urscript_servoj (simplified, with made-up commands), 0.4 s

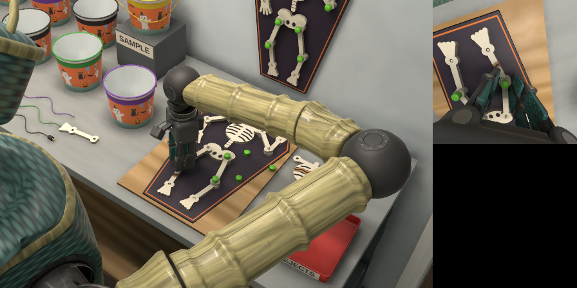R joints 103 18 76 115 98 76 117, 566 120 44, 0 0 -100, 38 92 0, 28. Torso joints 512. Camera -102 -589 1057, 53 47 -70, 70 -71 5
servoj([1.8047, 0.3128, 1.3242, 2.0004, 1.7076, 1.3230, 2.0362])
rq_move(190)
set_torso([0.512])

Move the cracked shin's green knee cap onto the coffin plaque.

rq_move(254)
